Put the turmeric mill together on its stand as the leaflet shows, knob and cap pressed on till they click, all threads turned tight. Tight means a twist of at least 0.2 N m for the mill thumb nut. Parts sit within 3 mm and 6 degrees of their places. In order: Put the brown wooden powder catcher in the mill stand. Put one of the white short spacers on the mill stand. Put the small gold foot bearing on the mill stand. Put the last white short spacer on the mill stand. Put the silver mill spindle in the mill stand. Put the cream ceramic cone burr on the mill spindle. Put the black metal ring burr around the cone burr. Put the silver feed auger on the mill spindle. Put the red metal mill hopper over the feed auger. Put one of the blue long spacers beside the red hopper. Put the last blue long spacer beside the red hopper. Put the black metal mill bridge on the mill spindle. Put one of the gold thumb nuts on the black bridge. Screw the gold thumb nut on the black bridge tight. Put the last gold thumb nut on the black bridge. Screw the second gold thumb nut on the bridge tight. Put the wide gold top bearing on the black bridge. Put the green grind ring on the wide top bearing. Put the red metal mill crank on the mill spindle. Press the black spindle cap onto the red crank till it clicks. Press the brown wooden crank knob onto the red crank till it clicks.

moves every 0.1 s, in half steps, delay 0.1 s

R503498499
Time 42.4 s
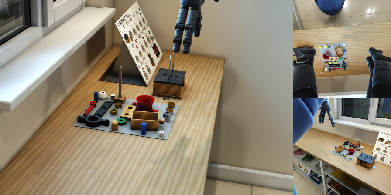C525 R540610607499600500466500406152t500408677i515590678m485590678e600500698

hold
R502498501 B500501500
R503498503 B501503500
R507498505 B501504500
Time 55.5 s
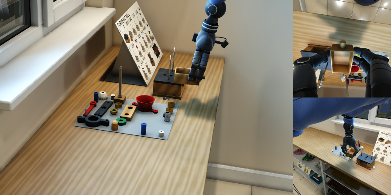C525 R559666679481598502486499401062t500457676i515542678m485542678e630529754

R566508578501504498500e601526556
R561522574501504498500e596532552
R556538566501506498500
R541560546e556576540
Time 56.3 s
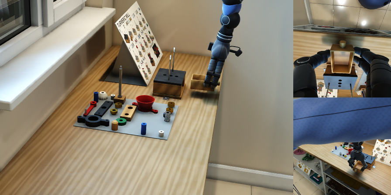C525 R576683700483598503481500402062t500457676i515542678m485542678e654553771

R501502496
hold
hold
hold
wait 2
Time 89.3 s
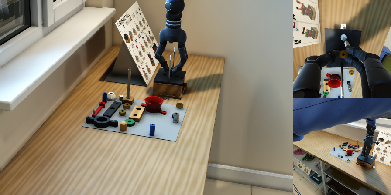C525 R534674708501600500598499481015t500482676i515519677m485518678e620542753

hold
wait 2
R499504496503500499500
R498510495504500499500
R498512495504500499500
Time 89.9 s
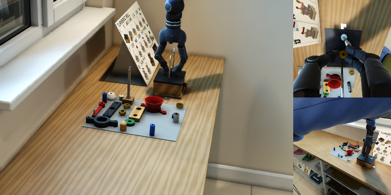C525 R533675707502600501598499481015t500482676i515519677m485518678e619543752

R499510497
R501510498
R501508498502500501500
hold
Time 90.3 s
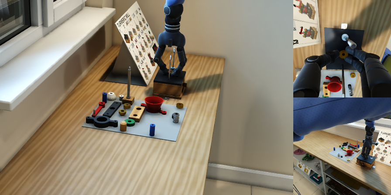C525 R533678707501600503598499481015t500482676i515519677m485519678e617544752

hold
hold
R502502501
R502500501
hold
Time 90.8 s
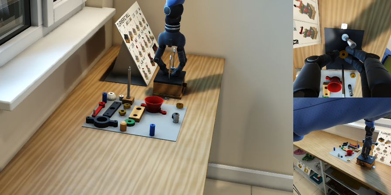C525 R533678707501600503598499481015t500482676i515519677m485519678e617544752

R500500500
hold
R499500497
R499502496
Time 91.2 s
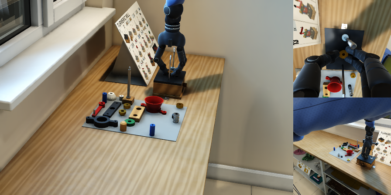C525 R533678707502600503598499481015t500482676i515519677m485519678e617544751

hold
R502502494
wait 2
R504502495
hold
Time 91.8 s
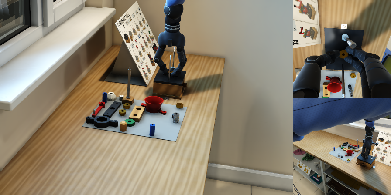C525 R533678707502600503598499480015t500482676i515519677m485518677e617544752

R505502498
R503502499
hold
R502504501
hold
R501502498
hold
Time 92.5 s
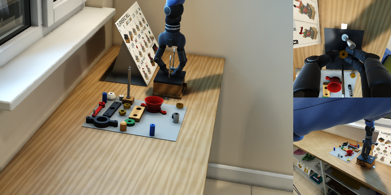C525 R533678707502600503598499481015t500482676i515519677m485518677e617544752

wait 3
R502502501
R501500503
hold
R498500499
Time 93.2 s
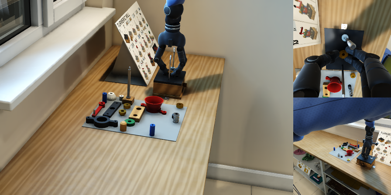C525 R533678708502600503598499481015t500482676i515519677m485518678e617544752

R496502499
R497502497
R498502495
R500502494
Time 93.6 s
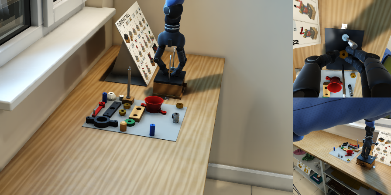C525 R533678707502600503598499481015t500482676i515519677m485519678e617544751

Rt500508497i500491497
R503502492e495498496
R505502493e498502499
R506502494500498500500e501506503
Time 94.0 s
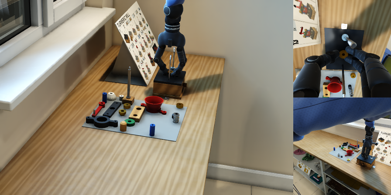C525 R533678707502600503598499480015t500481676i515519677m485518677e617543751

R506504496
R505502498
R504502499
R504504501
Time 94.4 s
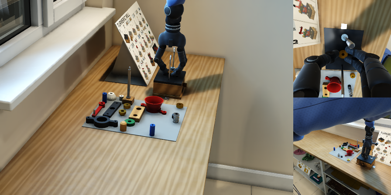C525 R533678707501600503598499481015t500481676i515518677m485517677e617543752

R501504503
R499504502
R500502500
R499502497
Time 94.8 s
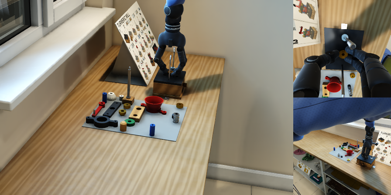C525 R533678707502600503598499481014t500481676i515518677m485518677e617544752

hold
hold
R501502498
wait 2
R501496498
R501490498
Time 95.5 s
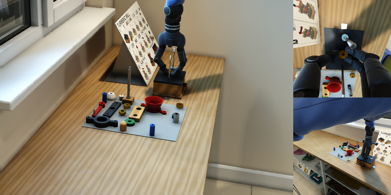C525 R533678707502600503598499481015t500481676i515518677m485518677e617544751

R501484498
R501480498
R501486496
hold
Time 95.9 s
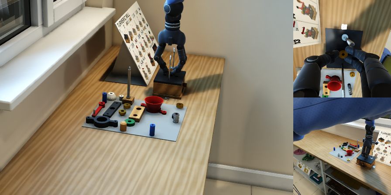C525 R533675707502600503598499481015t500481676i515518677m485518678e618542751

hold
hold
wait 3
R503502499
R505510498502502501500
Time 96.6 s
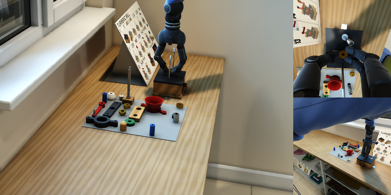C525 R533676707502600503598499481015t500481676i515518677m485518678e618542751

R503512497
R501510498
R501504498
hold
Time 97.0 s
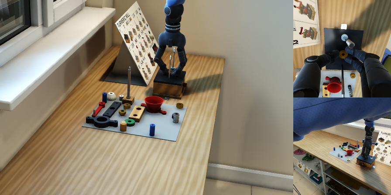C525 R533678707502600504598499480015t500481676i515518677m485518677e617544751

hold
R502502501
R502500501
hold
R500500500
hold
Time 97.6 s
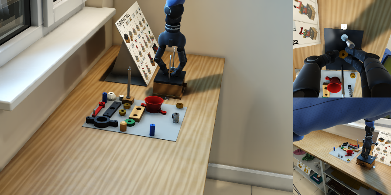C525 R533678708502600503598499481015t500481676i515518677m485518677e617544752

R499500497
R499502496
hold
R501502496
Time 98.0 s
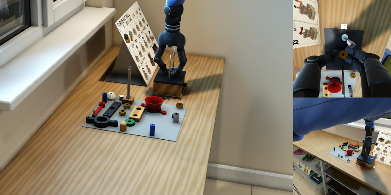C525 R533678707502600504598499480015t500481676i515518677m485518677e617544751

R504502495
hold
R505502498
hold
R504502499
hold
R504504501
hold
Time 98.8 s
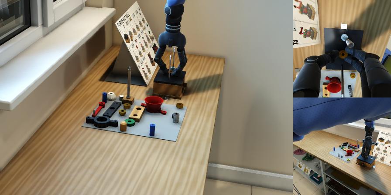C525 R533678707501600504598500481015t500481676i515518677m485517677e617544752

R502504501
hold
R503504499
hold
hold
R503502499
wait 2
R504502501
R503500503
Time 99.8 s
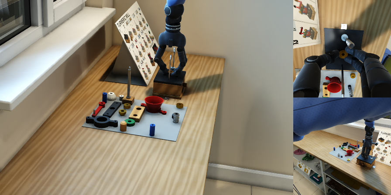C525 R533678707501600504598499481015t500481676i515518677m485517677e617544752

R501500503
R497500501t500511496i500493498m500493498
R498500499
R497502497
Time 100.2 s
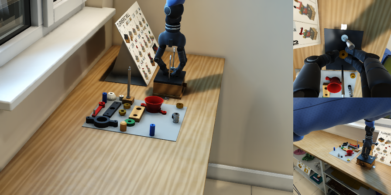C525 R533678708502600503598499481015t500481676i515519677m485518678e617544752

R499502496
R500502494
R502502494
R505502493e498500499
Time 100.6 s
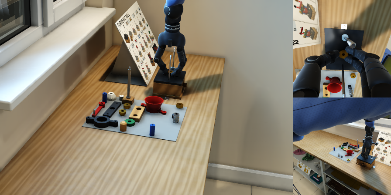C525 R533678707502600504598499480014t500482676i515519677m485518678e617544751

R506502494
R508502496
hold
R507502498
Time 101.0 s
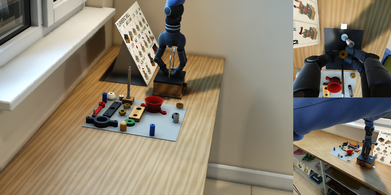C525 R533678707501600504598499480014t500481676i515518677m485517677e617543751

R506502502
hold
R501504503
hold
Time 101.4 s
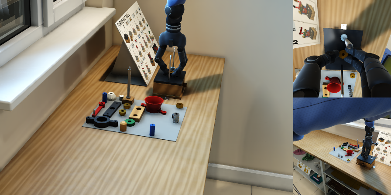C525 R534678707501600503598499480014t500481676i515518677m485518677e617543752

R500504500
R501504498
hold
hold
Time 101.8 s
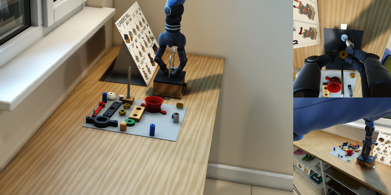C525 R533678707502600503598499480014t500481676i515519677m485518677e617543752

hold
R501496498
R501490498
R501486498
R503482497
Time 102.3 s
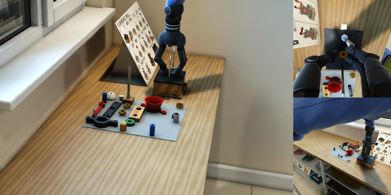C525 R533677708502600504598499480015t500481676i515519677m485518678e617543751

hold
hold
hold
hold
R501496498
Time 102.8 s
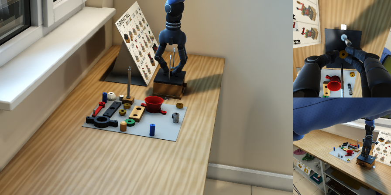C525 R533675708502600504598499480015t500481676i515519677m485518678e618542752

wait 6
R499504496
R499510496500498500500
R499512497
R501510498
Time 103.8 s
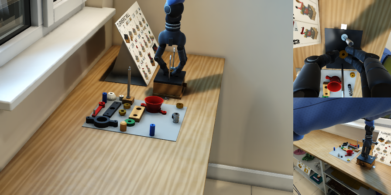C525 R533677707502600504598499481015t500481676i515519677m485518678e617543751

hold
R501504498
hold
hold
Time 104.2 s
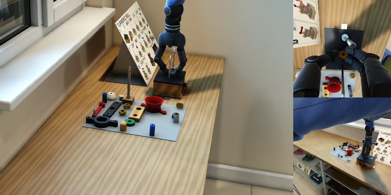C525 R533678707502600503598499481014t500481676i515519677m485518677e617544751

R503502499
R502500501
hold
R500500500
R499502497
hold
R499502496
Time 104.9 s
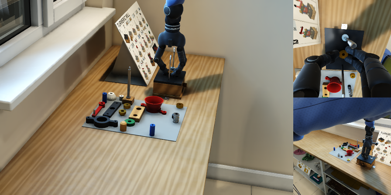C525 R533678707502600503598499481015t500482676i515519677m485518678e617544751

hold
R501502496
R502502494
R504502495
hold
R503502497
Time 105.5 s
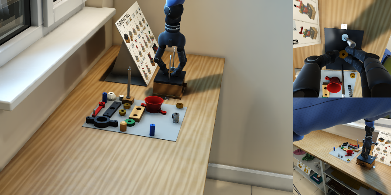C525 R533678707502600504598499481014t500481676i515519677m485518677e617544751

R505502498
R504504499
hold
R502504501
hold
R501504498
Rt500509497i500491497
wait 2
